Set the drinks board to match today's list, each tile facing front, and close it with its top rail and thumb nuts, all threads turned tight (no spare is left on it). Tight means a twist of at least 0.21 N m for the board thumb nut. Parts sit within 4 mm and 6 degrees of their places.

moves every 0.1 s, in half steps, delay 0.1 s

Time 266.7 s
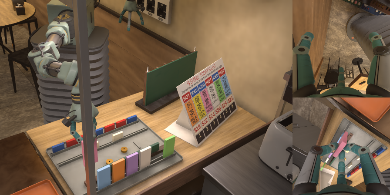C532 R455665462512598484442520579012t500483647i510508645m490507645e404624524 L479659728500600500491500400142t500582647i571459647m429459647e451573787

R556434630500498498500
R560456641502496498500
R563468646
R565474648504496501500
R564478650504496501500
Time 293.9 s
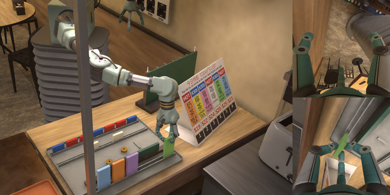C532 R530706513512598484442520579016t500483646i513508645m487508645e455639539 L479659728500600500491500400142t500582647i571459647m429459647e451573787

Rm503497499
Rt500504498
hold
hold
hold
hold
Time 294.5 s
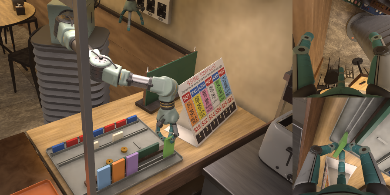C532 R530706513512598484442520579013t500483646i511508644m489508645e455639539 L479659728500600500491500400142t500582647i571459647m429459647e451573787

R497494504
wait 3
R497496504
hold
hold
R498470502
R497444504
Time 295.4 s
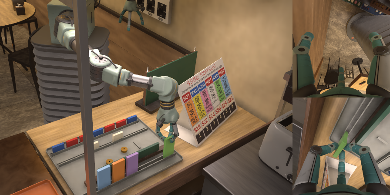C532 R530705513512598484442520579013t500483646i511508644m489508645e454639539 L479659728500600500491500400142t500582647i571459647m429459647e451573787

R496408513
R489390526
R482382554500498500500
R473386581500496500500
R465398605
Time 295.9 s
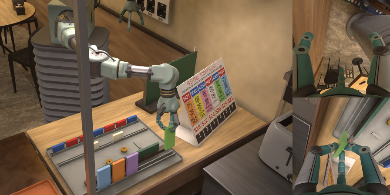C532 R529691516512598484442520579013t500483646i511508644m489508645e452631537 L479659728500600500491500400142t500582647i571459647m429459647e451573787

R460408621502494500500
R456416628502494500500
R458420633504492499500
R458422633504492499500
R457422635504492499500
